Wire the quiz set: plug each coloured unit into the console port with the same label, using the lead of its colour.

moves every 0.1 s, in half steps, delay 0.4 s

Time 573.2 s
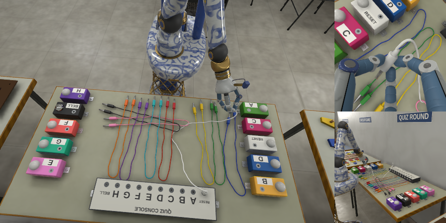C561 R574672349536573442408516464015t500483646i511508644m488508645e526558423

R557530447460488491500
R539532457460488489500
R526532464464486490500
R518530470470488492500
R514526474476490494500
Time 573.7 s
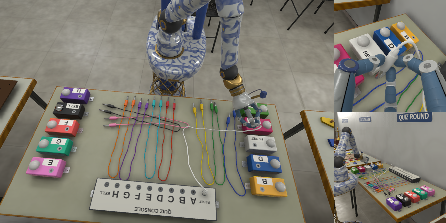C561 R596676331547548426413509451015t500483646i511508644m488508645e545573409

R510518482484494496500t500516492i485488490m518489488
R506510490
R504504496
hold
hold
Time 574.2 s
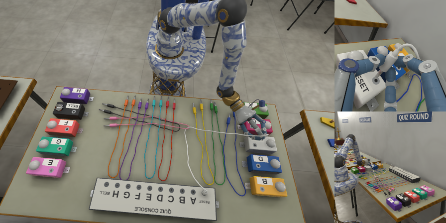C561 R604683322558522422420500440015t500483646i511509644m488508645e555592396

hold
R496504496498500500500
R494510494498500502500
R492520492
R494524492500500502500
R496524494
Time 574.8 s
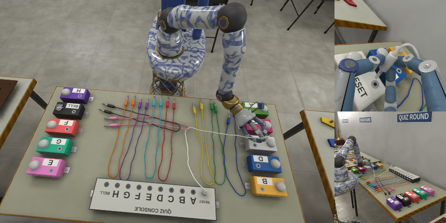C561 R605684321559519421420499440014t500483646i511508644m488508645e556596395

R498520498
R498516502e510516498
R500514500
R500510500
R498508500
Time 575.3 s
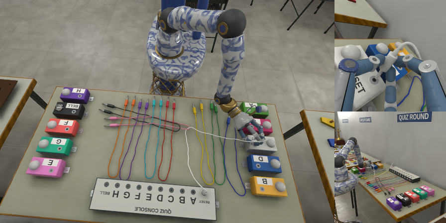C561 R604689319559519421420497440014t500483646i511508644m488508645e556600392

hold
hold
hold
R498498502502500502500t500522488i477485483m523485482
R498498504504500504500t500524487i476484482m525484481
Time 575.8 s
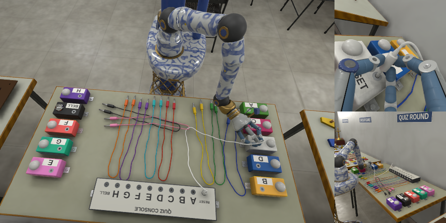C561 R604693319559519421420497440014t500483646i511508644m489508645e558603391

R496498506510500508500i476484481m525484480
R496500506516498512500t500524486i478483482
R496502504522498516500
R498506502524500518500i485484486m519484483
R500510500522500516500
R500512500518500514500
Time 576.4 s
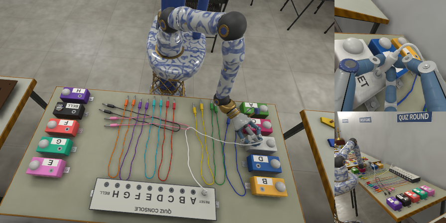C561 R604693320558523422420497440012t500483646i509508644m490507644e557601392

R498510500512500508500
R498508502506500504500i481485484
hold
hold
R498502502502500502500t500522488i483486487m517487486
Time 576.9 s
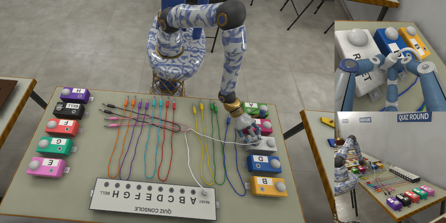C561 R603695320554544428421497439008t500483646i506508642m495508642e554593395

R500494502504500504500t500512494i493492495m506493495
R502478500510502506500t500501500i506500503m492501503
R504464498518502510500t500496501i511503505m488504504
R506454500522502512500i513503505m489503504
R506456500524502514500t500497500i514503504m491502502
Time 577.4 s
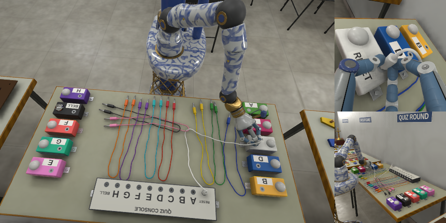C561 R603695320554546429421497438008t500483646i506508642m495508642e554592395

R504472498520502510500t500499500i513502502m496500500
R502484498514500508500t500503500i505499501m502497500
Rt500505500i500499500m504497500
R502500498t500505500
R500504498t500505500m505497500
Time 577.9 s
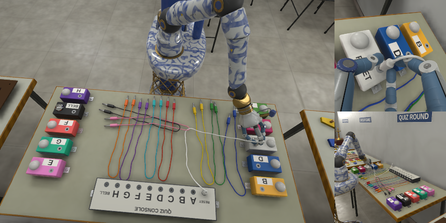C561 R604688320547561436420499440024t500479647i514511646m483511647e549583400

R500506498t500505500m505497500
R500506500t500505500m505497500
R500508500t500505500m505497500
R500516500t500500499m505497500
R500524500t500499499m505497499
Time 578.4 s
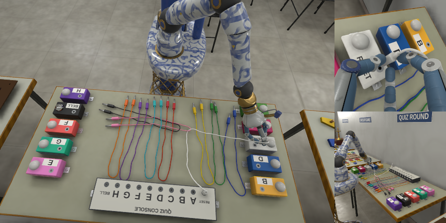C561 R605687319545567440420500440020t500484647i519511647m486508647e547582400

R500532502t500505498i492496497m505497497
R500538502t500508498i486494495m506496496
R500536502t500508497i481492493m506497495e516522492
R502524500t500504498i487494495m503498497
Rt500504498i495497498m504496497
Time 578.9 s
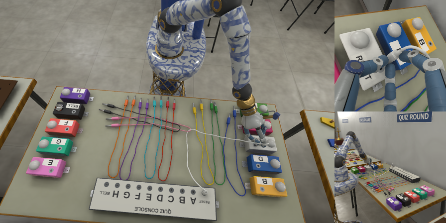C561 R605690319545566440420500440016t500487646i524512648m493504647e548584398

Rt500505498i497498499m505495497
Rt500502501i502501503m500498502
R500500500i501501503
Rt500503501
Rt500504500i498499501
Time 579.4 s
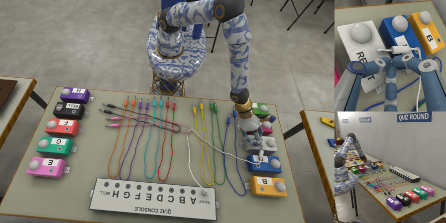C561 R605696319545566440420500440001t500492645i511506643m496504644e551588397

R498500500i497498500 B500501500
R494500502i496498500 B500502500
R490500502i496498500 B500504500
R486498500i496498500 B500506500
R484498500i495497500 B500508500
R482500502i495497500 B500510500
R480500504t500506497i494497497m506494497 B500511500
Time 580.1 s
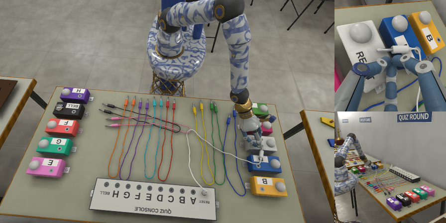C561 R605696320545566440420500440001t500493648i510506647m495505648e551588397

R476500502i495498497m505495497 B500512500
R472500502t500505498i496498497 B500513500
R470500502t500505498i496498497m505495497 B500515500
R470500502t500506497i495498497 B500516500
R468500502t500505497 B500516500
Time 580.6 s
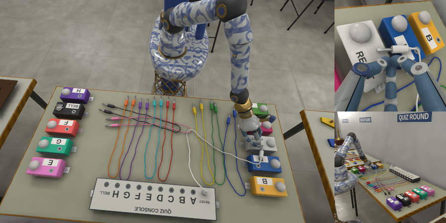C561 R605696319545566440420500440000t500493648i508504648m495505648e553586395

R466500504m505496497 B500516500
R468500504i495497497m505495496 B500517500
R466500504i494497497 B500517500
R468500502 B500517500
R466498502m505496497 B500516500
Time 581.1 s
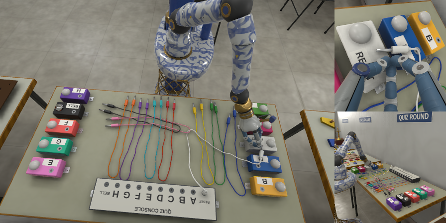C561 R604696319545566440420500440000t500494648i508504647m495505648e555584393

R468500502 B500516500
R470500504e488494500 B500515500
R472500504i495497497 B500514500
R474500504 B500513500
R476500502 B500512500
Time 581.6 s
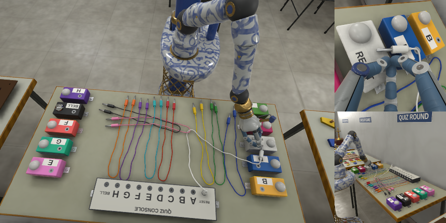C561 R605696319545566440420500440000t500493647i508504647m495505647e558582391

R478500500t500504497m505496497 B500511500
R482500500 B500509500
R484498502 B500507500
R488498502 B500506500
R492500500m505497497 B500504500
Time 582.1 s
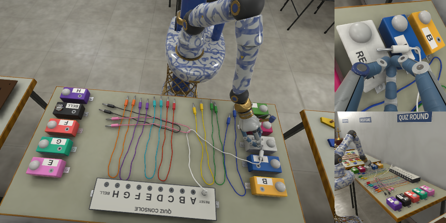C561 R605696320545566440420500440000t500494647i508504647m495505647e562581390

B500502500
R498500500
hold
hold
R500496500t500504498m504497497
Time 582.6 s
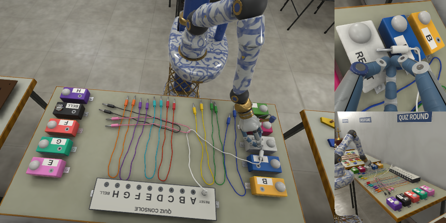C561 R605696319545566440420500440000t500493647i508504647m495505647e563580389

R500490500t500499499i499500498m500500498
R500482500t500490500i506504500m491505500
R500476500502502500500t500483500i512507500m485509500
R500476498506506500500i512507501m485508501
R502482494510512502500i508505500m490505500
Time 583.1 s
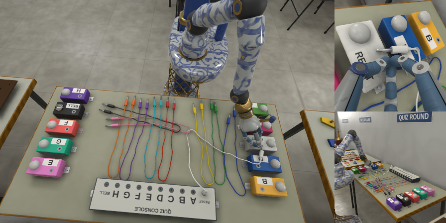C561 R605696319545567440420500440000t500493647i508504647m495505647e563580389

R504490490516518502500
R504494488522522502500m499500500
R504498488526524502500
R506498488526526502500t500501500m500499500
R506498486526528502500
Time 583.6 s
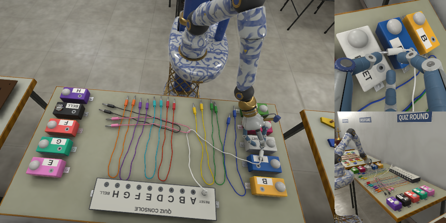C561 R605691318541570441417502445031t500476647i520511647m480513647e562576392

R504496486526528502500
R504496486526526502500
R506496486526526504500m501499500
R506498486526526504500
R506500486526528502500
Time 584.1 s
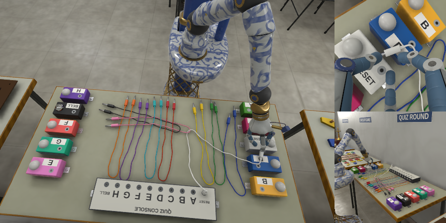C561 R606691315527583451406511467031t500476647i520511646m479512647e564576393

R504498484526528502500
R504498484526526502500
R504498484526526502500
R504498484526526502500
R504500486526526504500
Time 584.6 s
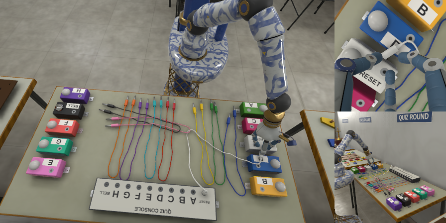C561 R607691312514594468401513494030t500477647i520511646m480512647e568581390

R504502486526526504500
R504502484526526502500
R504504484524524502500
R502504488520520502500
R502504492514516502500
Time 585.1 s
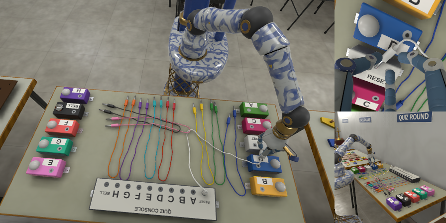C561 R608691309505599488403508521030t500477647i520511646m480511647e572592384

R500504494508510500500
hold
hold
hold
R500504504498500502500
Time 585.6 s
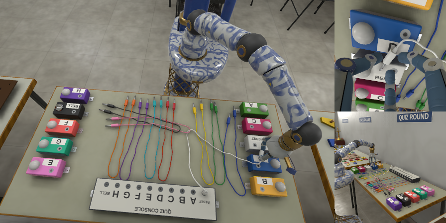C561 R609692306502600505408500540030t500477647i520511646m480511647e574610375

R498508510496498502500
R498516518492498502500
R498522520490498504500
R498524516
R498524508
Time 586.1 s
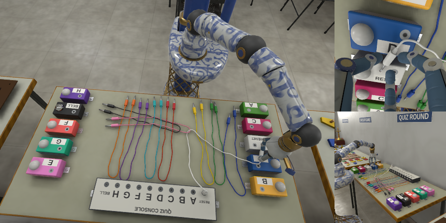C561 R609693306502600505408500540030t500477647i520511646m480511647e574611375

R498520502
R500512500t500503500i498499500m502499500
R500506500t500509500i493496500m507496500
R500504500498500500500t500512500i490494500m510494500
Rt500503499i496498499m504498499
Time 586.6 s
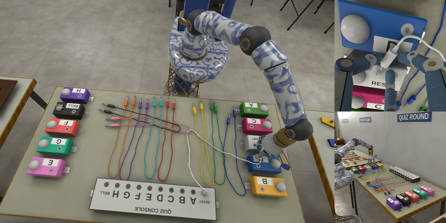C561 R608698310500600501408500539030t500477647i520511646m480511647e576605378

R500506500t500508495i489493494m510494494
Rt500514490i482489487m518489487
Rt500516491i481488488m519488487
Rt500517492
Rm516487489
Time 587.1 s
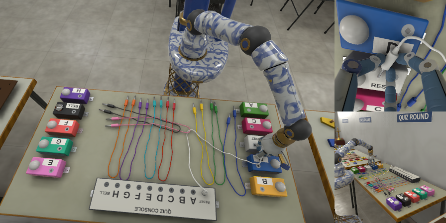C561 R608699309500600499408500539021t500482648i516510647m485510647e576605378

Rm516487490
hold
Ri485488491
R498500500
R498496500e492500496
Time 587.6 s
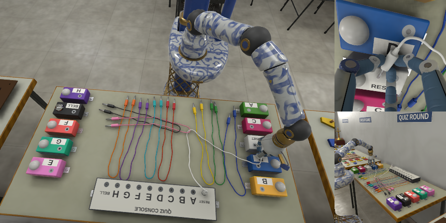C561 R608700309500600499408501539015t500483646i513508644m488509645e576605378

R498486502i485488490m515486490
R500474502
R500466504496496498500
R500462504490490496500
R496458508484484494500
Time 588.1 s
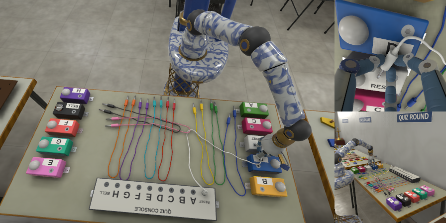C561 R608699309500600500408500539015t500483646i513508645m488508645e576605378

R496458510478480492500t500518491i486487490m515486489
R496462512472478490500
R496468512470478488500
R494476512472478486500
R494486512472478486500
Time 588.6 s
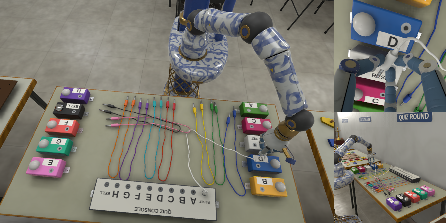C561 R608690310504600491405507531016t500482646i513508645m487508645e573595382

R494494512470480486500
R494500512468480486500i487486490m514486489
R494502510468482488500
R494504510466486490500
R496504512464488492500
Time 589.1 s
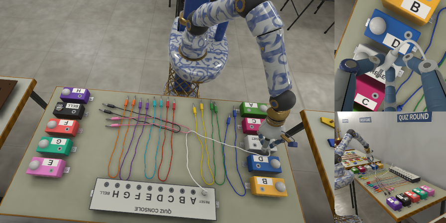C561 R607684313520593468403524507016t500482646i513508645m487507645e565579391

R498504512464490496500
R498502512462492497500i488486491m514487490
R500504512462494499500
R498504510462496501500e544512503
R498504510462496503500
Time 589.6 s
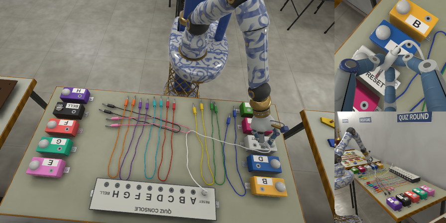C561 R606684315534577446406531485016t500482647i513507645m487507645e557573394

R498502510460496505500
R498504510460496505500t500519490i489486492m513487491
R498504510462494505500
R498504510462492505500
R496504508462490503500
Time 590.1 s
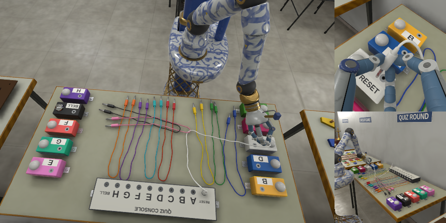C561 R606684318537555425407523470016t500482647i513507645m487507645e564575395

R498504506466490502500
R498504504474490500500
R498502504482492500500
R498502502490496500500i490486492m512486491
hold
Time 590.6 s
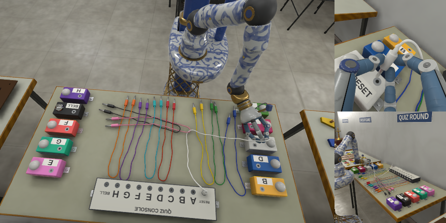C561 R605685320541529414409507459016t500482647i513507645m487507645e573585390

R500500500498500500500
R500498500
hold
hold
R498506498
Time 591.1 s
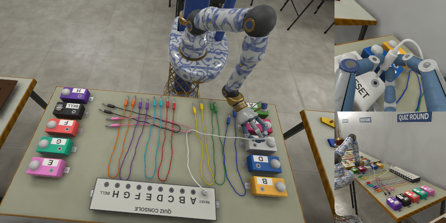C561 R605685321545519413411501454016t500482647i513507645m487507645e575592385

R496512494
R494520492e508522490
R494526494498500502500t500520489i491486492m511486491
R496524498
R498520500
R500516500
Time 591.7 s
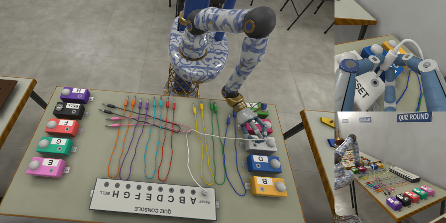C561 R605686320545518413411501454016t500482647i513507645m487507645e575593384

R500514500
R500510500
Rm510486492
R500502500
hold
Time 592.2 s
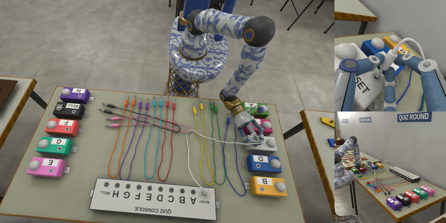C561 R604692319545518413411500454016t500482647i513506645m487507645e577599382

hold
hold
R498498500502500500500t500530481i484482487m517482486
R498498502506500502500t500531479i482482485m519481484
R496498506512500506500t500528482i482481485
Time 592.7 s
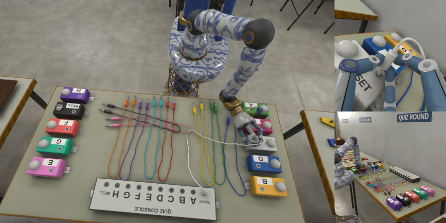C561 R604693319545518413411500454016t500482647i513506645m487507645e578600381

R496500508518500510500t500527483
R498504504524500512500
R498508502528500514500i485481487
R498512504526500514500
R496514506522500512500
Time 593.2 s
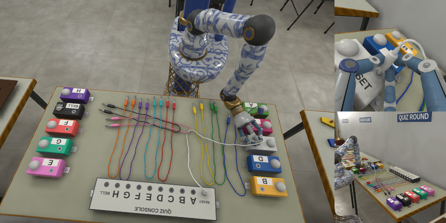C561 R603693320545524414411500454015t500482646i512507644m487506645e577598382

R498516506516500508500
R498512502m515482485
R498512502
hold
hold
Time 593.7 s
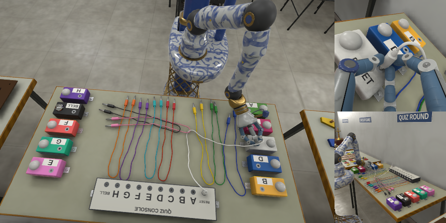C561 R603695320541544420411500454013t500482646i513506644m490505645e574588387

Rt500515493i491492495m508492494
R498508504t500501500i499500500m501500500
R498506502t500499500i501500500m499500500
R498504502t500498500i501500500m498500500
Ri501500500m497500500
hold
R500500500t500500499i500500499
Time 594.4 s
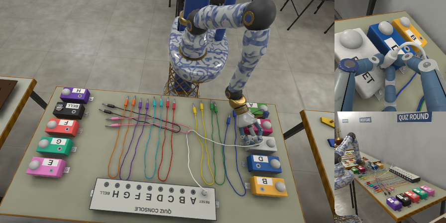C561 R603696320541545421411501454014t500481647i513506645m490506645e574588387

hold
hold
Ri500499500
Ri500499500
hold
hold
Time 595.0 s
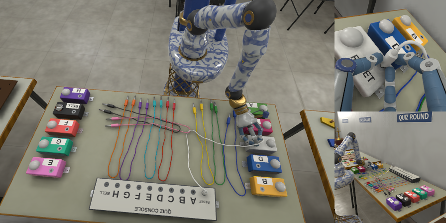C561 R603696320540546421411500454020t500478646i515507644m488507645e573587388

R500498500t500498500i502500500m497501500
R498494498502500500500m496502500
R498486498506500502500t500499500m497501500
R498476498510500504500t500501500i502501500m498501500e492468524
R500466500516498508500t500501500i502503501m497503501
R502458500522498512500
R502462498524500512500m497502501
R502470498522500512500t500502500i502502502m500500501
R506482496514500508500t500504500i500501502m502499501
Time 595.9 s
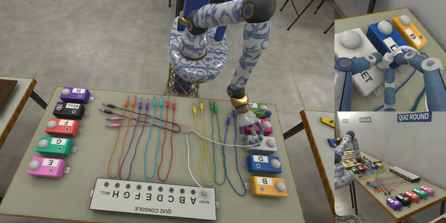C561 R603693320539551424411501454024t500477646i517508644m484508645e572583390

R510492496i500500503
R510498496t500504500i500499502m504498500
R506502498t500504500i499498501m504498500
R504504498t500504501i498497501m500499500
R502506498t500504501i497497501m499500500
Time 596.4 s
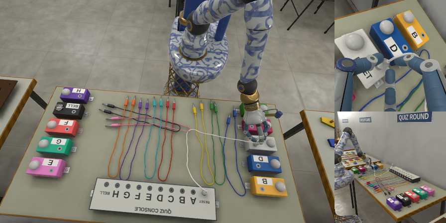C561 R604686320534567434411500454021t500480646i513509645m483510646e567573398

R502506500t500504501i497497501
R502508500t500506500i496497500
R502518500t500506499i495496499
R500528500t500501499i495496499
R500538500502500500500t500504498i496497497m501496499
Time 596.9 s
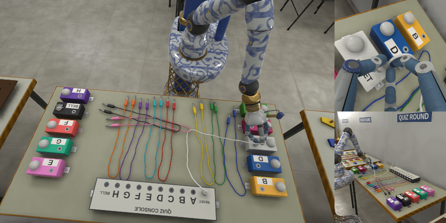C561 R605687319534567434411500454013t500486647i509507647m485509646e568574398

R500546498t500510495i487492491m509491495
R500542498t500516492i480488485m515487490
R500530498t500518490i478486483m517485488
Rt500517491i479486484m516485489
R498528498
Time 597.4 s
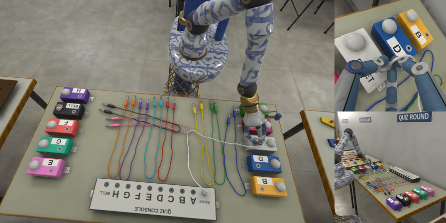C561 R605691320535566434411500454008t500489646i507505647m488511645e569576396

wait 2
R498524498t500513493i482487486m514488491
R498520498t500503498i495495494m505493497
R498512498t500490501i509503499m495499502
R496504498t500486502i514506501m491502503
R494500502t500485502i515507501m490502503
R492496510t500486503i514507502m489500503
